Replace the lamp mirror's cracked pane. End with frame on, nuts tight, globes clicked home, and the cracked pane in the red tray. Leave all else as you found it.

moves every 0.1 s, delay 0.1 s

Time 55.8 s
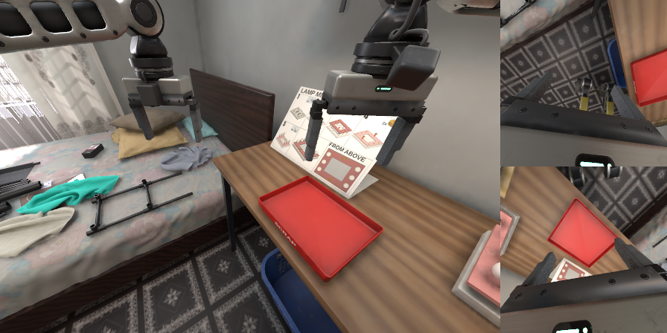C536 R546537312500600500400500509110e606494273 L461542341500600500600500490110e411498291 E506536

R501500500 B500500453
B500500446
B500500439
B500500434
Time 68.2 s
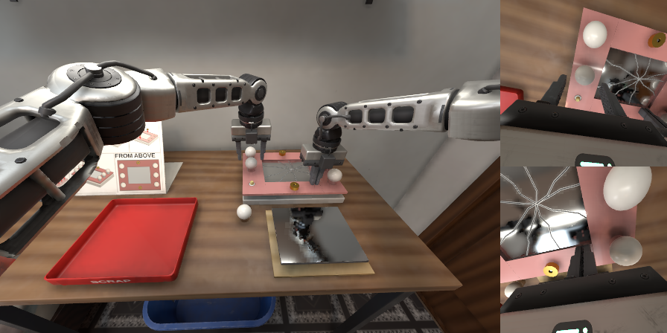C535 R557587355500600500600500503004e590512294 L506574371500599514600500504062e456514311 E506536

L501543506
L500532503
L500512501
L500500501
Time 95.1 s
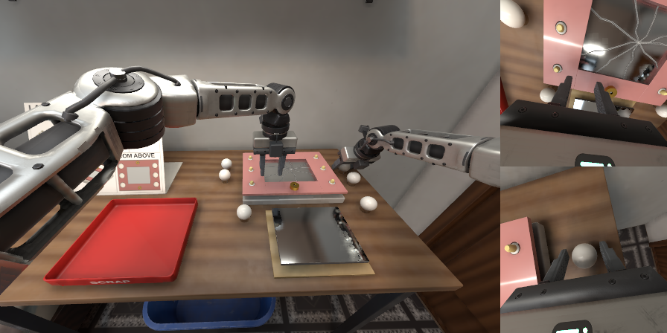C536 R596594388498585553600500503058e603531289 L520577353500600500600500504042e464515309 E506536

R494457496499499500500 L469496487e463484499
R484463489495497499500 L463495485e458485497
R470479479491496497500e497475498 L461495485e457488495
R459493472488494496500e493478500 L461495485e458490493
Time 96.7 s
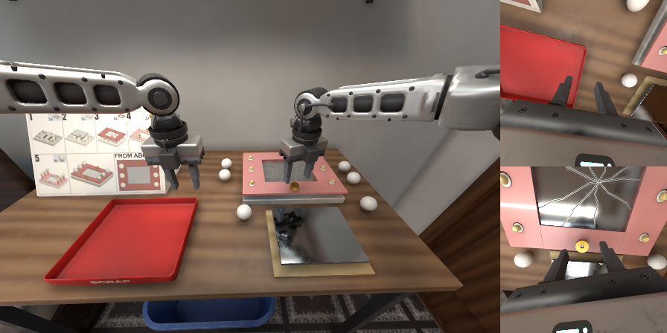C536 R539578348500600501594499534058e586509294 L465569329500600500600500504042e405505290 E506536

R501500500499500500500
hold
hold
R500506500500499501484
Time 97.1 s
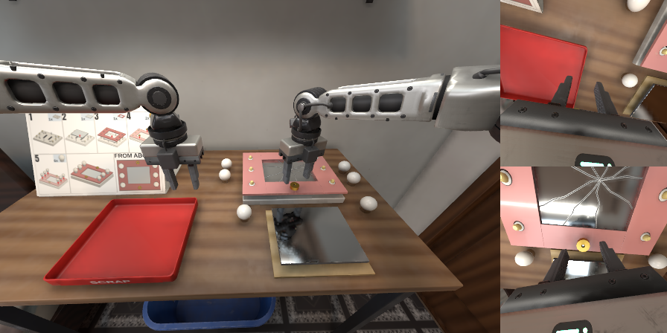C536 R539578348500600500594500534058e585509294 L465569330500600500600500504042e405505290 E506536

R500512499500498501500
R500515499
R500513500
R500511500
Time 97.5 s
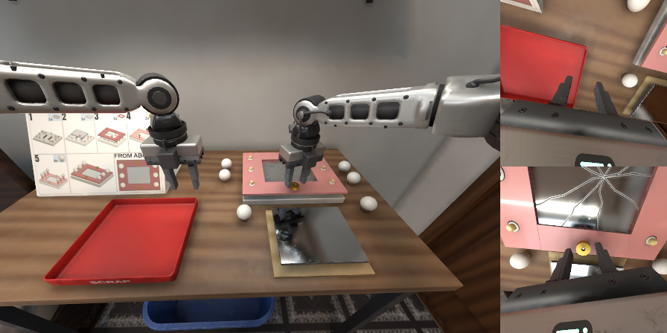C536 R539583348499600500593501536042e586511295 L465569330500600500600500504042e405505290 E506536

R500509500
R500505500
hold
hold
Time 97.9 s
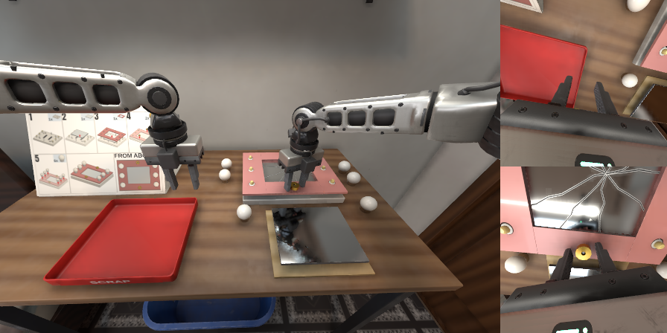C536 R539586348499600500593501536042e586513295 L465569330500600500600500504042e405505290 E506536

hold
hold
R500499499
hold
R500499499
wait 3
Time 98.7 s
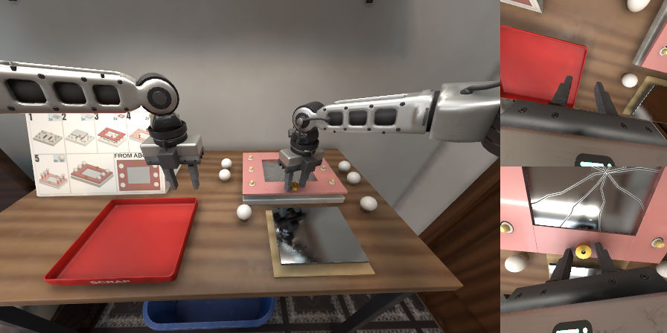C536 R539586347499600500593501536042e586513295 L465569330500600500600500504042e405505290 E506536

R500500500500500500474
hold
hold
hold
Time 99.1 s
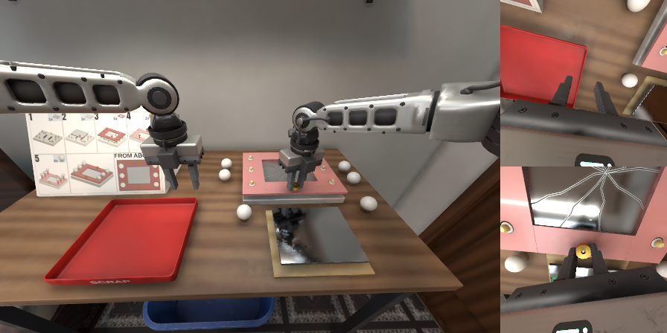C536 R539586347499600500593501536025e586513295 L465569330500600500600500504042e405505290 E506536

R500500500500488500500
R500500500500465500500
R500500500500449500500
R500500500501444500500
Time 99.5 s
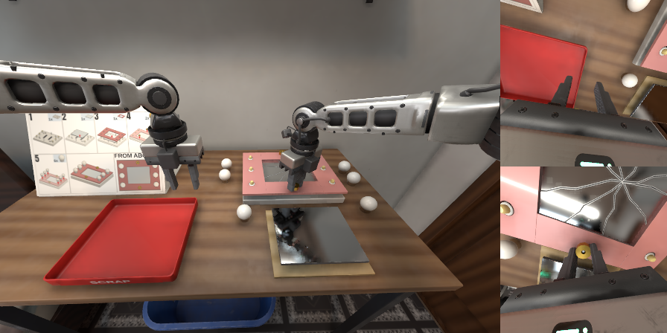C536 R540586347500600500577500564025e586514295 L465569330500600500600500504042e405505290 E506536

R499500500501443500500
R499500500500443500500e501503500
R499500499500444500500
R499500499500443500500
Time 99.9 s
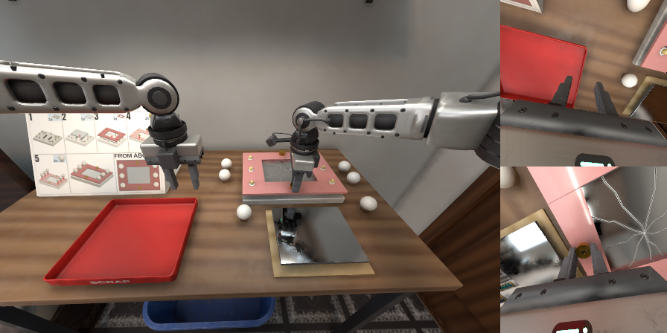C536 R540586348500600500504500600025e588516295 L465569330500600500600500504042e405505290 E506536

R499500499500443500500
R499500499500443500500
R499500499500443500500
R499500498500443500500
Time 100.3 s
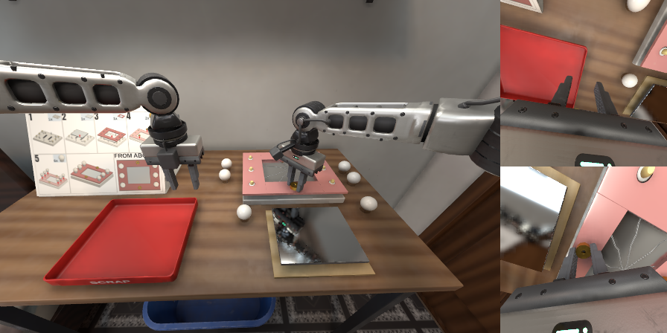C536 R540586348500600500428500570025e588519296 L465569330500600500600500504042e405505290 E506536

R499500498500444500500e501502500
R500500498500444500500
R500500498500443500500 L500500499
R500500498499443500500
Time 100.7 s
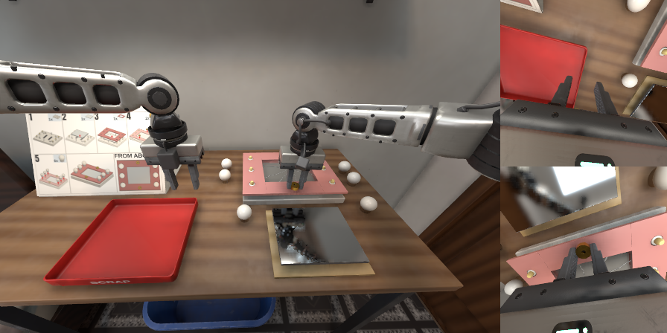C536 R539586348500600501400500494025e589521296 L465570330500600500600500504042e405505290 E506535

R500500498499456500500
R501500498499478500500
R501500498
hold
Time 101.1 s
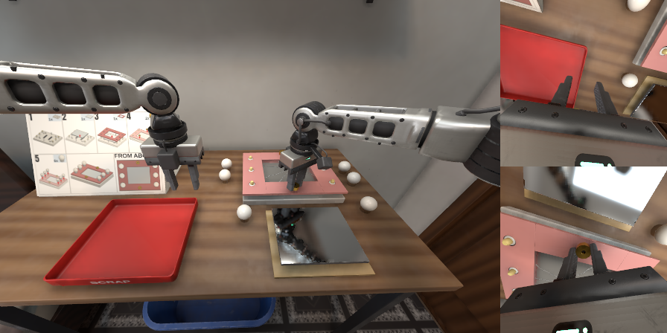C536 R539586348499600500416500446025e589523296 L465570329500600500600500504042e405505290 E506536

hold
R501500498499500500513
hold
R500500499500501500500
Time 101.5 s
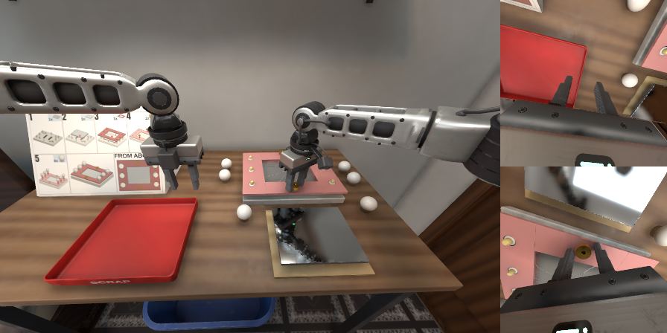C536 R539586348499600500416500445038e589523296 L465570329500600500600500504042e405505290 E506536

R500500500
R500500500500513500500
R500500500500534500500e498494500
R500500500500550500500
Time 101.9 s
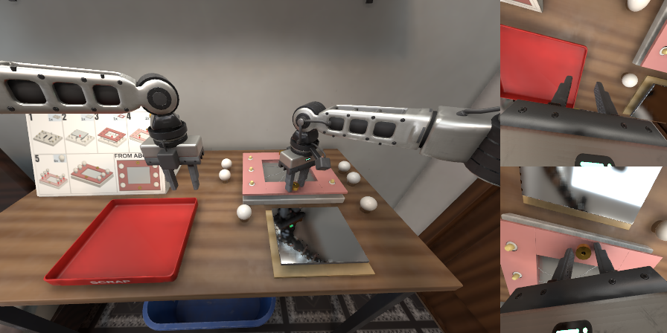C536 R539586347499600500409500458038e589523296 L465570329500600500600500504042e405505290 E506535

R500500500500555500500
R500500500499556500500
R500500500499556500500
R500500500500556500500
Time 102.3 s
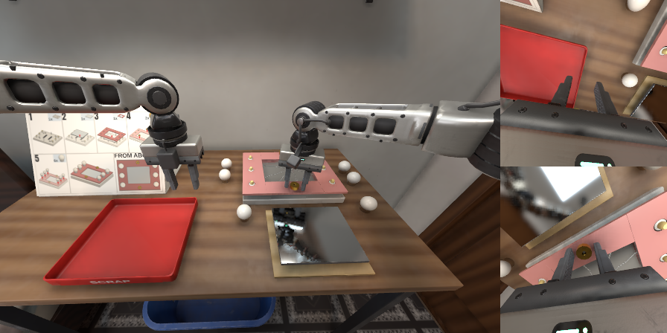C536 R539585347500600500407500537038e589520296 L465569329500600500600500504042e405505290 E506536

R500500500500556500500e499493499
R500500500500556500500
R499499500500556500500
R500500500500556500500
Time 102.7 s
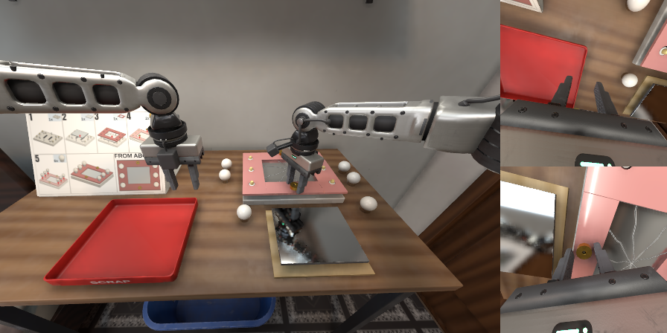C536 R539586347500600500464500593038e588518296 L465570329500600500600500504042e405505290 E506535

R500500500500556500500
R500500500500556500500e497492499
R500500500500556500500
R500500500500556500500
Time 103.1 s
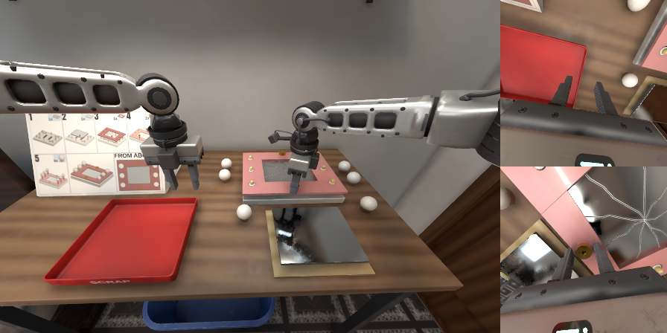C536 R539585347500600500545500589038e587516295 L465569329500600500600500504042e405505290 E506536

R500500500500556500500
R500500500500556500500
R500500500500556500500
R500500500500556500500e495490499
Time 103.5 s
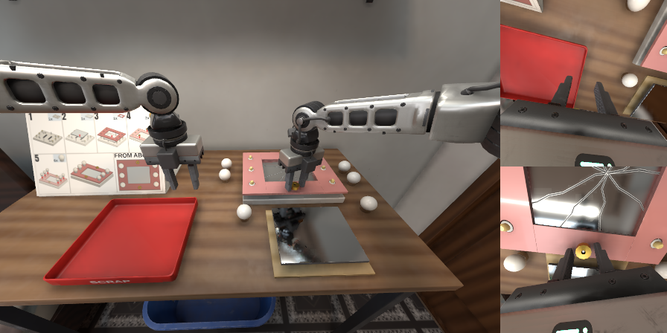C536 R539586347500600500596500527038e586513295 L465569329500600500600500504042e405505290 E506536

R500500500500556500500
R500500500500556500500
R500500500499556500500
R500500500500556500500
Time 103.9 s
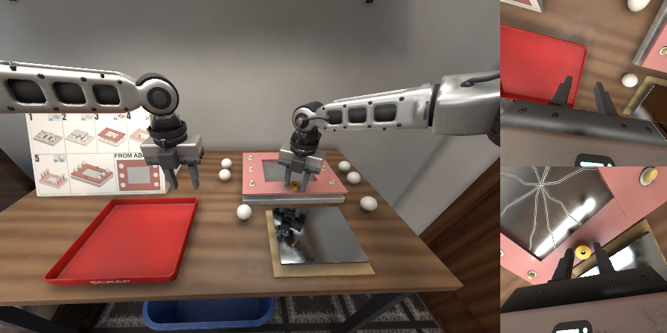C536 R539586347500600500585500448038e584510295 L465569329500600500600500504042e405505290 E506536

R500500500500556500500
R500499500500556500500
R500500500500556500500e497497500
R500500500500556500500
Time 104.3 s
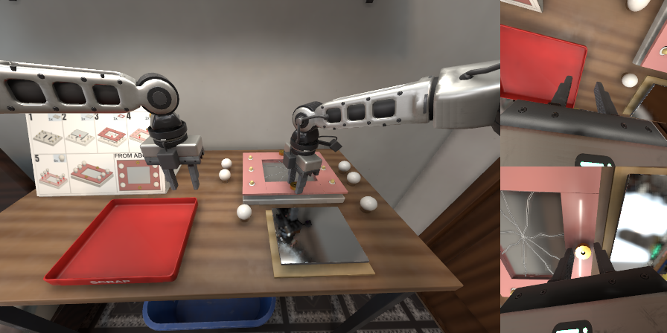C536 R539586348500600500519500402038e582507294 L465569329500600500600500504042e405505290 E506536

R500500500499556500500
R500499500499544500500
R500500500500522500500
hold
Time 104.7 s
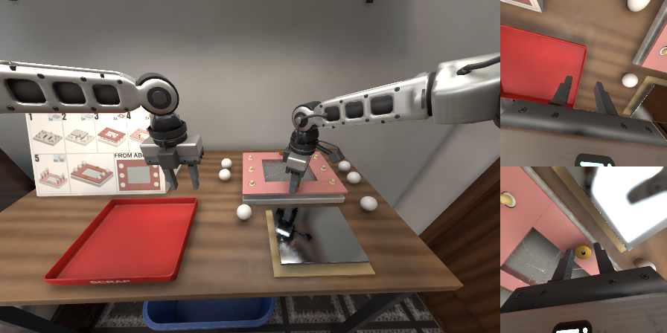C536 R539585347500600500451500413038e580505294 L465569329500600500600500504042e405505290 E506536

hold
hold
R500500500500500500478
hold
hold
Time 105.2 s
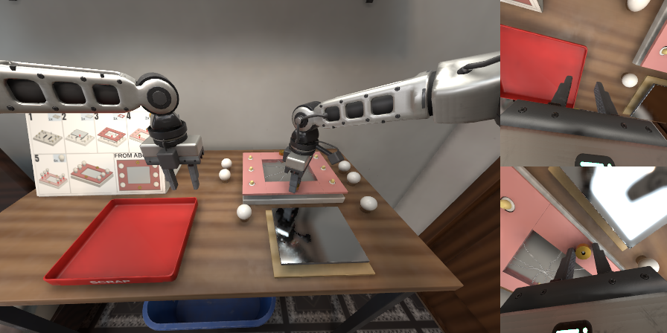C536 R539585348500600500450500414027e580504294 L465569329500600500600500504042e405505290 E506535

hold
R500500499500487500500
R500500499500466500500
R500500499500450500500
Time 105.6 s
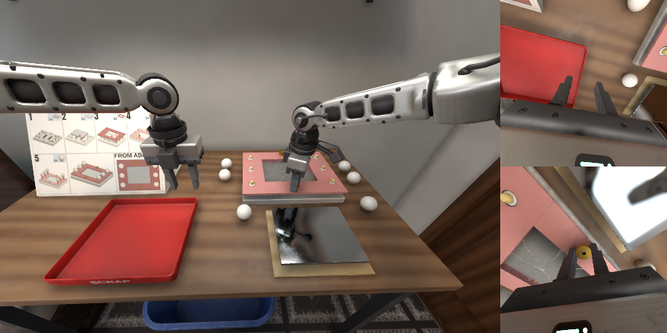C536 R539585347500600500462500407027e581505294 L465569329500600500600500504042e405505290 E506536

R500500499500445500500
R500500499500444500500
R500500499500444500500
R500500499500444500500
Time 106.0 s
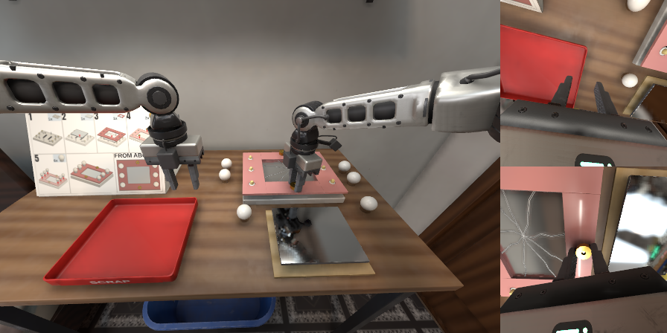C536 R539585348500600500540500408027e583508295 L465569329500600500600500504042e405505290 E506536

R500500499500444500500
R500500499500444500500e504505500
R500500499500444500500
R500500499500444500500
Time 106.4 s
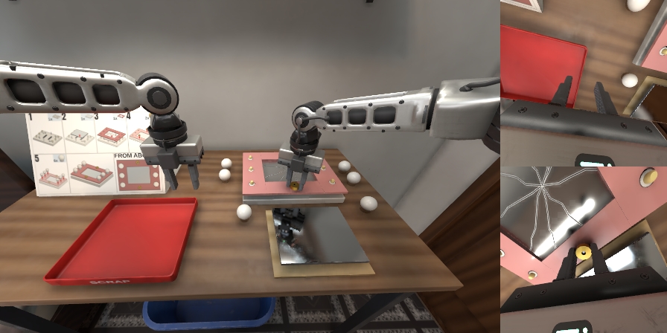C536 R539585348500600500594500466027e585512295 L465569329500600500600500504042e405505290 E506536

R500500499500444500500
R500500499500444500500
R500500499500444500500
R500500499500444500500
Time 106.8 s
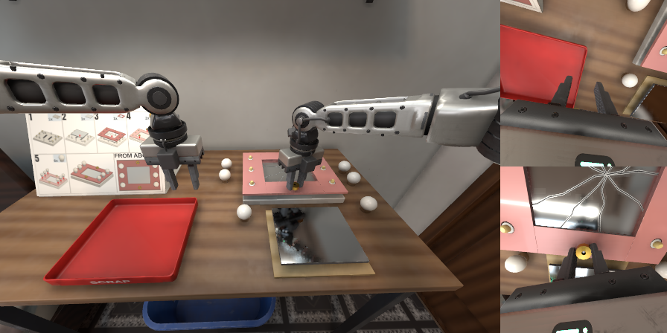C536 R539585348500600500589500546027e587515295 L465569329500600500600500504042e405505290 E506536

R501500499500444500500e502503500
R501500499500444500500
R501500499500444500500
R501500499500444500500
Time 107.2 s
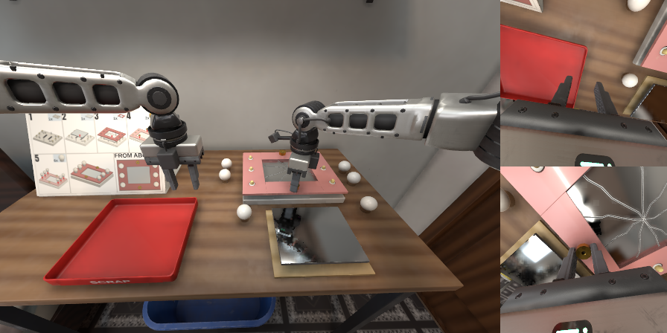C536 R539585348500600500527500596027e588517295 L465569329500600500600500504042e405505290 E506536

R501500499500444500500
R501500499500444500500
R501500499500444500500
R501500499500444500500e501502500
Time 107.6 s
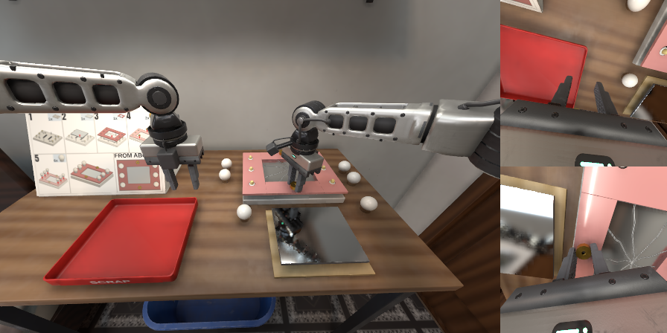C536 R539585347500600500448500586027e589520296 L465569329500600500600500504042e405505290 E506536

R501500499500444500500
R501500500500444500500
R500500500500444500500
R500500500500444500500
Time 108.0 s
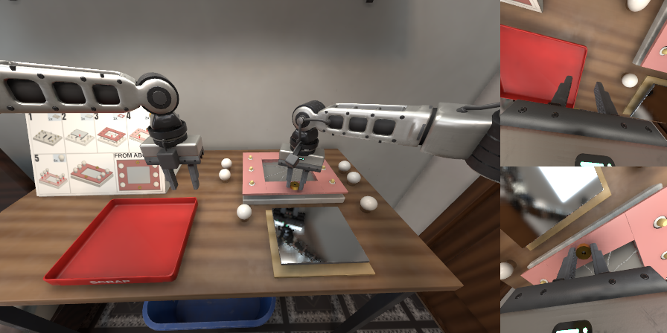C536 R539585347500600500402500520027e589521296 L465569329500600500600500504042e405505290 E506536

R500500500500445500500
R500500500500457500500
R500500500500478501500
hold
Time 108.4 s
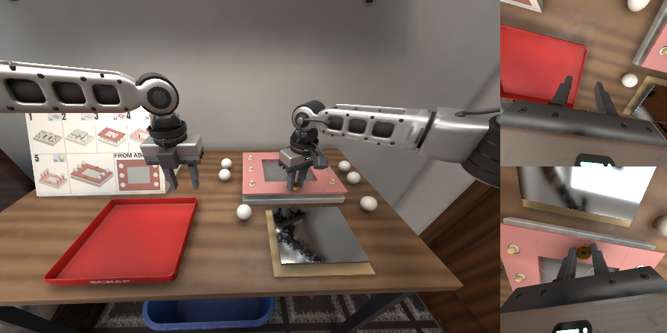C536 R539585348500600500412500453027e589523296 L465569329500600500600500504042e405505290 E506536

hold
hold
R500500500500501500511
hold
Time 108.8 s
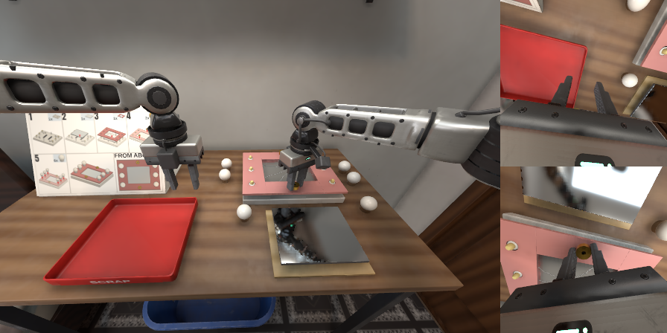C536 R539585348500600500412500452028e589523296 L465569329500600500600500504042e405505290 E506536

hold
hold
R500500500500512501500e501496499
R500500500500534500500
R500500500500549500500
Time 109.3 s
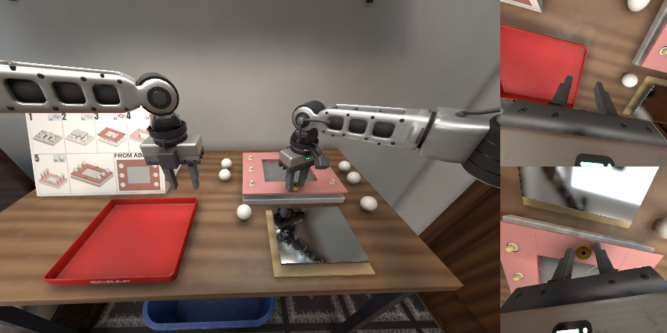C536 R539585347500600500409500458038e589523296 L465569329500600500600500504042e405505290 E506536

R500500500500554500500
R500500500500555500500
R500500500500556500500
R500500500500556500500e499493499
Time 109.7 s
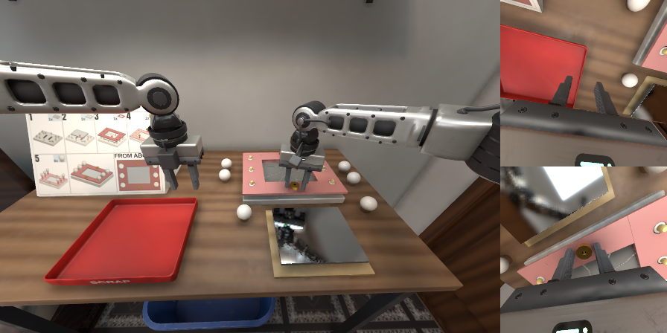C536 R539585348500600500405500533038e589522296 L465570329500600500600500504042e405505290 E506536

R500500500500555500500
R499499500500555500500
R500500500500555500500
R500500500500555500500
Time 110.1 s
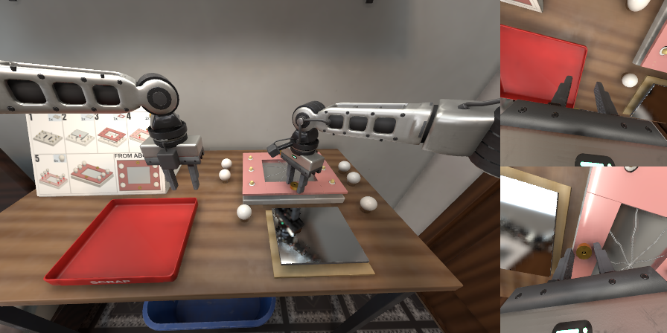C536 R539585347500600500459500591038e588519296 L465570329500600500600500504042e405505290 E506536

R500500500500555500500
R500500500500556500500e498492499
R500500500500556500500
R500500500500555500500
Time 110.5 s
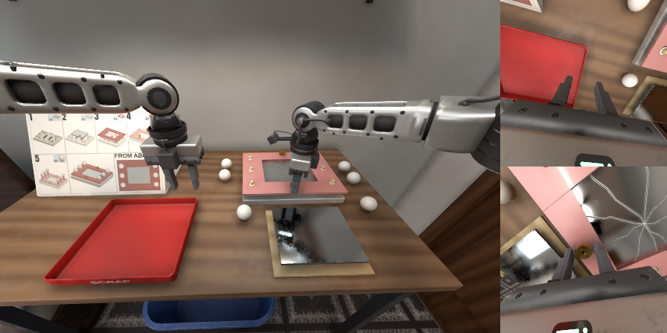C536 R539586348500600500539500592038e588517296 L465570329500600500600500504042e405505290 E506536

R500500500500555500500
R500500500500555500500
R500500500500555500500e497492499
R500500500500556500500
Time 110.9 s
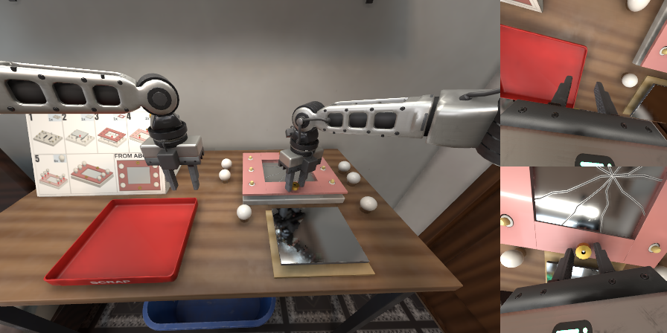C536 R539586347500600500594500534038e587515295 L465570329500600500600500504042e405505290 E506536

R500499500500556500500
R500500499500555500500
R500500500500555500500
R500500500500555500500e494491499
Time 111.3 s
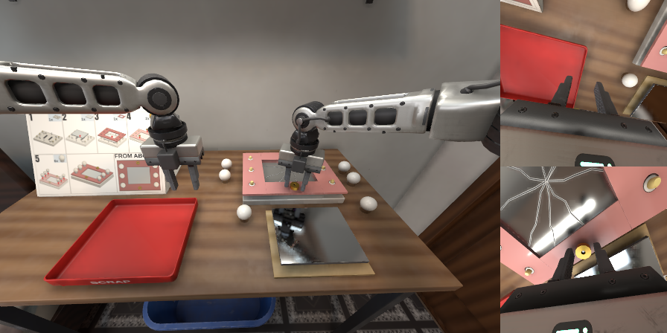C536 R539586347500600500589500455038e586512295 L465570329500600500600500504042e405505290 E506536

R500500500500555500500
R500499500500555500500
R500500500499556500500
R500500500499556500500
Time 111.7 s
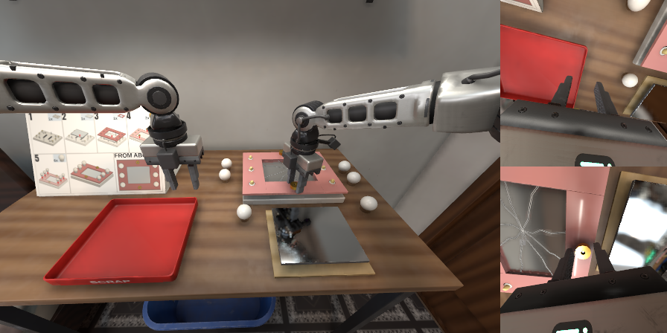C536 R539585347500600500528500404038e584508295 L465569329500600500600500504042e405505290 E506536

R500500500500555500500
R500500500500543500500
R500500500500521500500
hold
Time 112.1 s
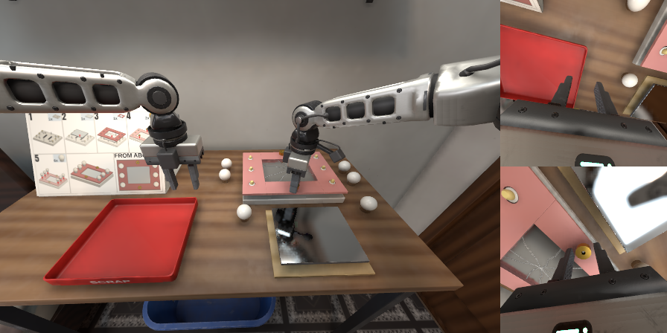C536 R539585347500600500454500411038e581505294 L465569329500600500600500504042e405505290 E506536

R500500500500500500500
hold
R500500500500500500478
hold
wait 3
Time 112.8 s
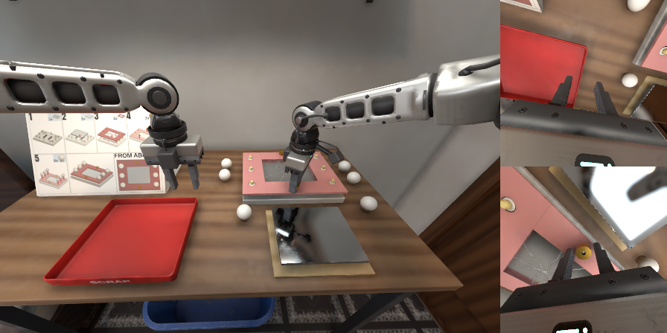C536 R539585347500600500450500413037e581505294 L465569329500600500600500504042e405505290 E506536

hold
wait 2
R500500500500488500500
R500500500500466500500
R500500499500450500500
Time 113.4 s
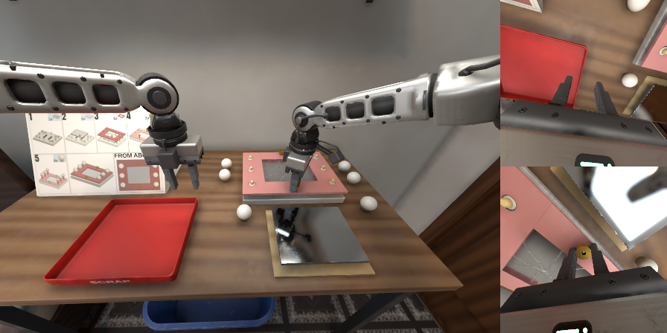C536 R539585348500600500456500410027e581505294 L465569329500600500600500504042e405505290 E506536

R500500499500445500500e505506501
R499500499500445500500
R499500499500445500500
R499500499500444500500
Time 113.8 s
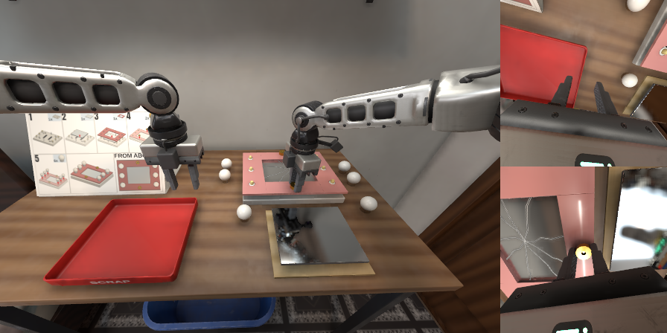C536 R539585348500600500531500405027e583509295 L465569329500600500600500504042e405505290 E506536

R500500499500444501500
R500500499500445501500
R500500499500445500500
R500500498500444500500
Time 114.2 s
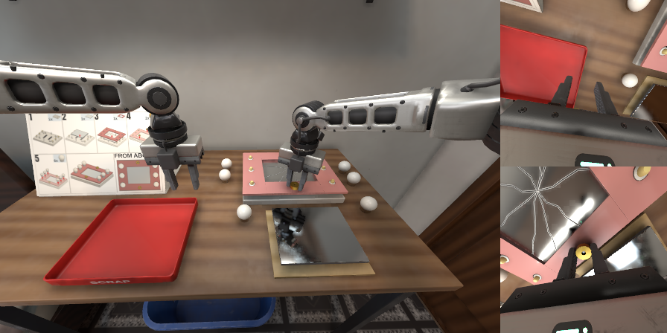C536 R539585348500600500590500457027e586512295 L465570329500600500600500504042e405505290 E506536

R500500498500444500500e503504500
R500500498500445500500
R500500498500445500500
R500500498499444500500
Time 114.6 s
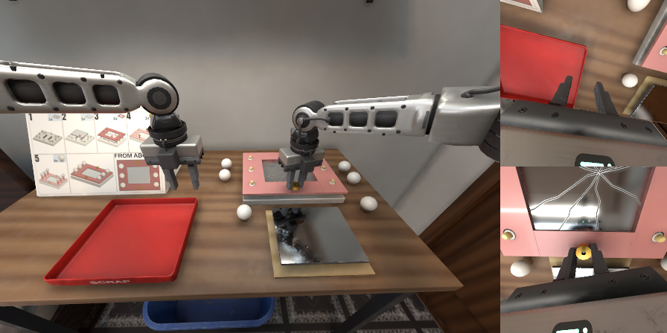C536 R539585348499600501593500537027e587515295 L465570329500600500600500504042e405505290 E506536

R501500499500444499500
R501500499500445499500
R501500499500445500500
R501500499500444500500e501502500
